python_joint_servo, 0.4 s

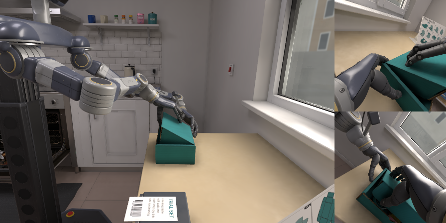R joints 15 73 -91 89 29 -68 70, 557 40 937, 17 4 -99, 96 24 17, 79, tips 15 0 125, 20 93 126, 4 94 125, -13 91 122, -27 90 109. L joints 25 58 -65 34 118 -63 -25, 620 76 878, -35 -74 -58, -91 42 0, 96, tips 16 8 123, 21 -99 126, 4 -106 125, -12 -107 121, -28 -105 102. Torso joints 592. Base. Camera 570 -862 1231, -3 96 -26, 100 3 1
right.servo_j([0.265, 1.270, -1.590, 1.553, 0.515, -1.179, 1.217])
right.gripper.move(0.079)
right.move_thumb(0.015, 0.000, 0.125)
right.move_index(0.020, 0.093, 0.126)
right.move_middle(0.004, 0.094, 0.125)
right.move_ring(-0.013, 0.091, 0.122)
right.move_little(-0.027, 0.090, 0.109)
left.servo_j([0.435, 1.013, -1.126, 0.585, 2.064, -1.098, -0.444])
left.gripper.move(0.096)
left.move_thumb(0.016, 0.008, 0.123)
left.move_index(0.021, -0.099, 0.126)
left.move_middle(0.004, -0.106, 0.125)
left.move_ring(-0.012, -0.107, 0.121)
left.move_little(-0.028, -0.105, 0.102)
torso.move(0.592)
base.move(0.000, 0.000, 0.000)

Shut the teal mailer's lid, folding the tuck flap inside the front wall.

right.servo_j([0.273, 1.244, -1.625, 1.570, 0.446, -1.168, 1.262])
right.gripper.move(0.064)
right.move_thumb(0.013, 0.005, 0.125)
right.move_index(0.021, 0.090, 0.126)
right.move_little(-0.027, 0.092, 0.108)
left.servo_j([0.435, 1.012, -1.127, 0.585, 2.063, -1.101, -0.446])
left.gripper.move(0.081)
left.move_thumb(0.016, 0.007, 0.123)
left.move_index(0.021, -0.092, 0.127)
left.move_ring(-0.013, -0.106, 0.122)
left.move_little(-0.029, -0.105, 0.103)
